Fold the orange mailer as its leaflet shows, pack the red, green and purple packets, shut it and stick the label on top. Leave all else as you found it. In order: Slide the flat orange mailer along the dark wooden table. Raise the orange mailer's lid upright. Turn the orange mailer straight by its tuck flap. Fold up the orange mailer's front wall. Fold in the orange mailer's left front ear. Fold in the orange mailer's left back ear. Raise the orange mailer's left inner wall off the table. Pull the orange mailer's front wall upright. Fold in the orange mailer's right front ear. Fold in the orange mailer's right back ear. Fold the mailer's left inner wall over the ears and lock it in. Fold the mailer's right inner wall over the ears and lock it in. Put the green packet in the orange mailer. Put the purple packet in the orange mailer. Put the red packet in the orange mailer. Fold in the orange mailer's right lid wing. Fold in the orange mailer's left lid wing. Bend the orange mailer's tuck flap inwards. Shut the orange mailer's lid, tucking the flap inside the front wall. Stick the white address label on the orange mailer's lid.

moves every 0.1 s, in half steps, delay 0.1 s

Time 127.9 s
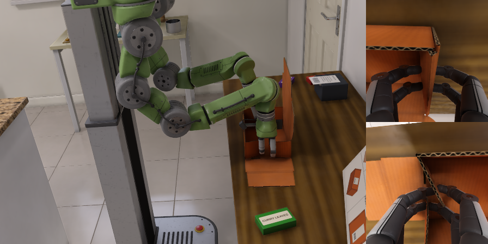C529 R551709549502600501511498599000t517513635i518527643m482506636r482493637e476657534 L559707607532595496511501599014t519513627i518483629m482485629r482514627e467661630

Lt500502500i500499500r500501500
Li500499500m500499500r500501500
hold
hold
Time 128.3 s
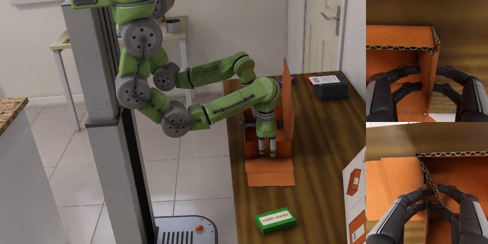C529 R551709549502600501511498599000t517513635i518527643m482506636r482493637e476657534 L559707607532595496511500599019t519515628i518481629m482484630r482515627e467661630

hold
L504506500501500498500
L503510499500502488500
L500508500499504478500r500501499
R491538499 L500496500499506471500i500501499
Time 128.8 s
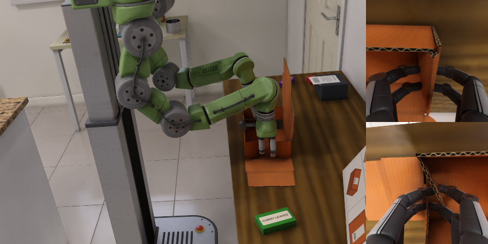C529 R551709549502600502511498599000t517513635i518527643m482506636r482493637e476657534 L559707606537593496511500599020t519516628i518480629m482484630r482515628e463661631

R492532498 L500482500499506467500r500500499
R494528499 L501474498500506465500i500503499
R494524499 L498474499500506465500
R493524500 L498476499502508466500r500499500
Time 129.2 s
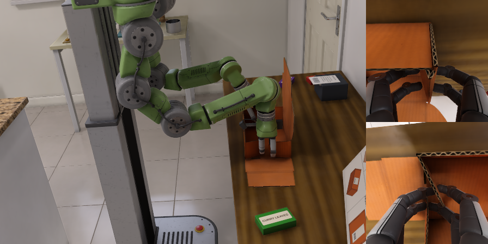C529 R551709549501600501511499599000t517512636i518526643m482506636r482493637e476657534 L559703606556582494515497599019t519516628i518480629m482484630r482516627e451661636

L498478499505510468500
L498478496508512467500
L498482496506512471500
L498492499503506483500r500499500
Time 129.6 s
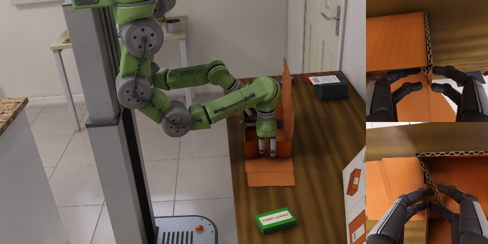C529 R551709549501600501511499599000t517513636i518527644m482506636r482493637e476657534 L559698606573568492521489597018t519516628i518481629m482484630r482516627e441660641

L500498500501502494500
hold
hold
hold
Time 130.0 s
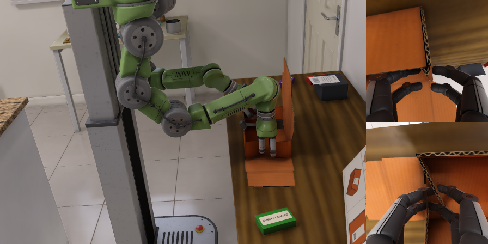C529 R551709549501600501511499599000t517513636i518527644m482506636r482493637e476657534 L558697606576564492522487597018t519516628i518481629m482484630r482515627e440659641

hold
L504504500i500501499
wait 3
Lt500498503i500498502m500503501r500500503
Lt500497503m500504501r500499503
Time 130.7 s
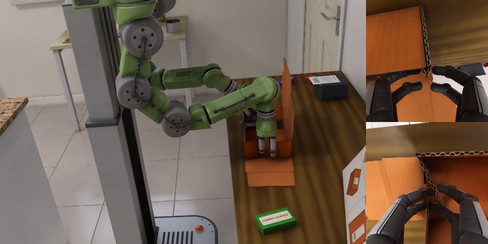C529 R551709549501600501511499599000t517513636i518527644m482506636r482493637e476657534 L559697606576564492522487597018t519516628i518481628m482484630r482515627e441659641

Lt500502502m500504501r500498503
Li500499501m500505500r500496501
L502504497502502501500m500505500r500496501
L502504497503502499500m500505500r500495500
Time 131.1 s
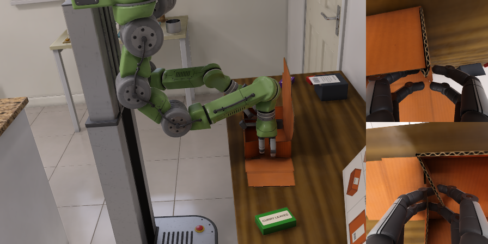C529 R551709549501600501511499599000t517513636i518527644m482506636r482493637e476657534 L559697606576564492522486597022t519517630i518479630m482490631r482512631e441659641

L503504499m500505500r500495500
L502506501m500505500r500495500
L502510501r500495500
L502516501t500497499i500503499m500503498r500497498
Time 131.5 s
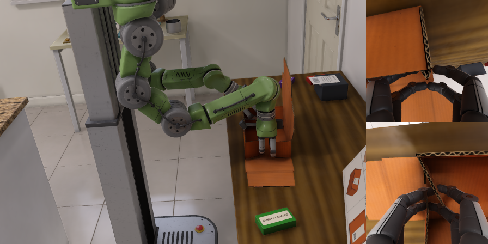C529 R551709549501600501511499599000t517513636i518527644m482506636r482493637e476657534 L559697606577564492523485596023t519517630i518479630m482494631r482508631e441659641

L502524501t500494497i500509496m500507494r500492495
L500530500t500491495i500514493m500512491r500488492
L497534501t500492496i500514493m500512491r500487493
L496538500t500492497i500511495m500512493r500487494
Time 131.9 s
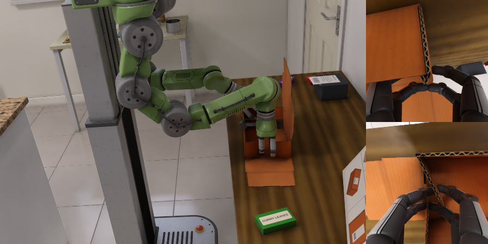C529 R551709549501600501511499599000t517513636i518527644m482506636r482493637e476657534 L560698606578562492522485596013t519514628i518485628m482496628r482507627e441660641

L496544500
L496548500
L495550501
L496552502
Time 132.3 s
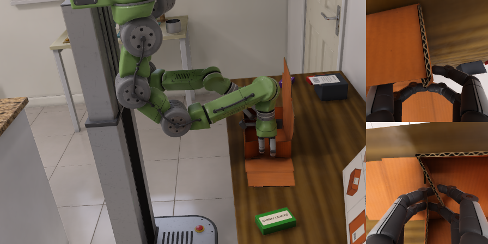C529 R551709549502600501511499599000t517513636i518527644m482506636r482493637e476657534 L560698605579561492522484596011t519514629i518487627m482496628r482507627e441660641

hold
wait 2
Rt501507494i500486497m500492497r500509497
Rt500501500i500499500m500499500r500501500
Rt500499500i500500502m500501500r500499500
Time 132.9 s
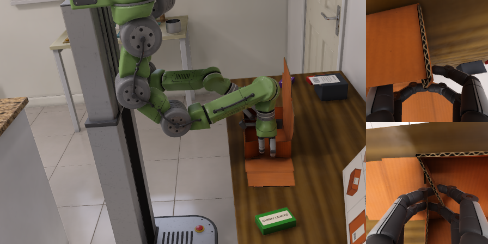C529 R551709549502600501511499599000t517513636i518527644m482506636r482493637e476657534 L560698605579561492523484596011t519514629i518487627m482496628r482507627e441660641

Rt500498501i500500503m500501500r500499500
Rt500497501i500500503m500502500r500498500 L495550501
Rt500495501i500503503m500503499r500498499
Rt501478498i500517503m500512496r500489495
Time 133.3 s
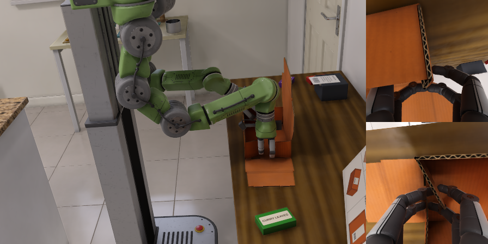C529 R550710550501600501511499599002t517510637i518528645m482509637r482490638e476657534 L560698605579561492523484596009t519514629i518489627m482496627r482507627e441660641

Rt501466496i500532503m500516496r500484494
Rt501469496i500543500m500516496r500484495
Rt501477503i500512494m500509497r500491497
Rt501485500i500500485 Li500502499
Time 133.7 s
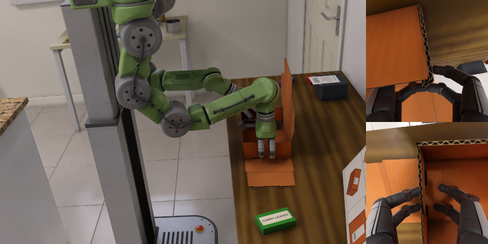C529 R550710549500600501511499599045t518477633i518538646m482524632r482475632e476657534 L560699605579561492523483596007t519515630i518492625m482495628r482506627e441660641

Rt500498496i500491485
Rt500500495i500487491
Rt500503497i500495497
Rt500502499i500496499
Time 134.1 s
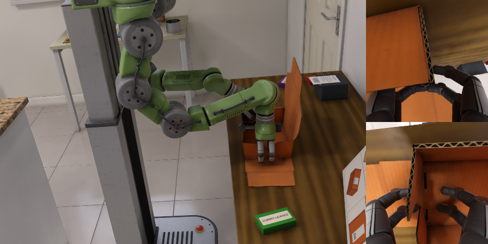C529 R550712549500600500511500599044t518470631i518530631m482526630r482474631e476658534 L560699605578562492523483596007t519515630i518492625m482495628r482506627e441660641

Rt500503500i500497500
R504502500t500507498i500491497m500491497r500509497
Rt500513494i500481491m500481491r500519490
Rt500501500i500500501m500502501r500499500
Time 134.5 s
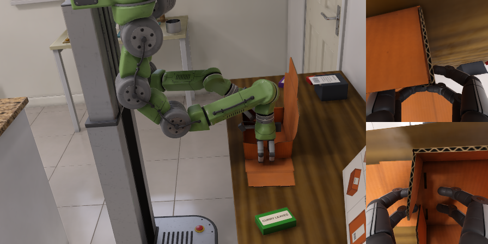C529 R550712549500600500511500599032t518475630i518524629m482522629r482478629e476658534 L560699605578562492523483596007t519515630i518492625m482495628r482506627e441660641

Rt500496502i500506503m500508503
hold
hold
Rr500498501
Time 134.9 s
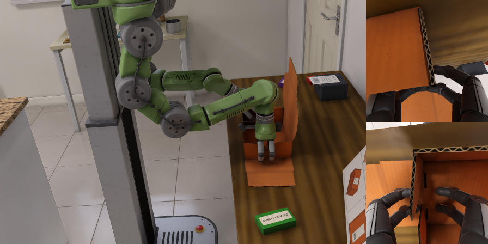C529 R550712549500600500511500599035t518474631i518525630m482525630r482475630e476658534 L560699605578562492523484596007t519515630i518492625m482494628r482506627e441660641

hold
R504504500
R504506500
hold
